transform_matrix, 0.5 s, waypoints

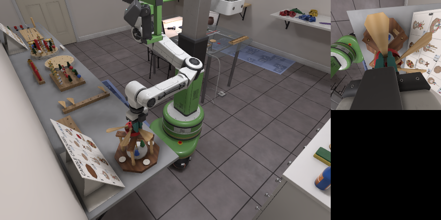R 625 365 1004, 5 -3 -100, 99 12 4, 12. Base. Camera 952 977 1718, -48 -58 -66, -78 63 1
matrix: -0.118 0.992 0.048 0.625 0.992 0.119 -0.031 0.365 -0.036 0.045 -0.998 1.004; gripper: 0.012
base: 0.000 0.000 0.000

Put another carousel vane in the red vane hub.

matrix: 0.555 0.832 0.011 0.647 0.831 -0.554 -0.051 0.359 -0.036 0.037 -0.999 1.005; gripper: 0.000
